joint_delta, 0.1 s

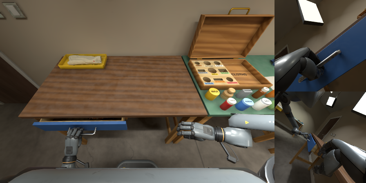R joints 71 99 -128 115 -158 -50 -154, 285 -236 846, 16 53 -83, 23 80 56, 34, tips 17 21 124, 26 72 124, 6 72 124, -15 72 121. L joints -41 -1 23 95 152 -57 -139, 334 343 759, 92 2 -40, -40 -2 -92, 0, tips 15 -41 122, 24 -49 122, 6 -48 122, -13 -54 119. Torso joints 666. Base. Head 0 52. Camera 124 1 1414, 62 0 -79, 0 -100 0

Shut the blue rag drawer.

R499497501496502498500501t500499499i500500500r500500500 L505502494511495519503500t505477489i499508496m500503498r500500500 E501500
